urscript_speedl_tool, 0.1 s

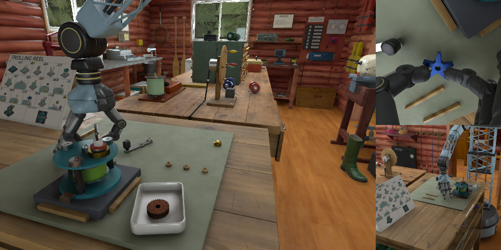R -253 282 581, 0 100 1, -84 0 -55, 20, tips 0 -24 159, 30 102 173, 0 19 161, -30 100 175. Camera 1223, 0 35 93, 100 -1 0

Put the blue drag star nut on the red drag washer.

speedl(in_tool([0.001, 0.005, -0.214, 0.00, 0.00, 0.00]), a=5)
rq_move(245)
set_thumb([0.000, 0.000, 0.000])
set_index([0.000, -0.010, 0.002])
set_middle([0.000, 0.000, 0.000])
set_ring([0.000, 0.000, 0.000])
